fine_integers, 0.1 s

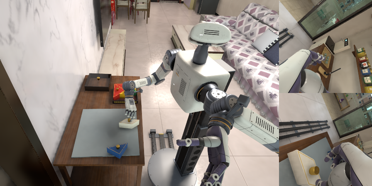R 383 -147 107, 30 11 -95, -18 98 5, 31, tips 15 15 124, 15 78 125, 6 44 74, -10 40 66, -21 39 60. L 400 528 636, 99 11 -7, 13 -92 36, 96, tips 15 12 123, 21 -106 124, 4 -106 125, -13 -107 122, -28 -104 102. Base. Camera 611 708 1048, -25 -73 -63, -96 29 5
38301,-14655,10668,-2484,28129,1186,3069,1490,1549,12414,1496,7841,12533,578,4394,7375,-976,4026,6571,-2104,3895,5978,39998,52759,63574,21210,5179,20124,9600,1502,1196,12309,2112,-10564,12424,395,-10618,12530,-1256,-10691,12154,-2815,-10438,10222,0,0,0

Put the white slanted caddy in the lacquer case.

38204,-14662,10573,-2478,28122,1193,2616,1490,2049,12414,1496,7341,12533,574,4400,7390,-985,3987,6505,-2077,3884,5972,40003,52786,63562,21209,5181,20123,9600,1501,1196,12309,2112,-10563,12424,394,-10617,12530,-1257,-10692,12153,-2815,-10437,10222,-1,-3,-3
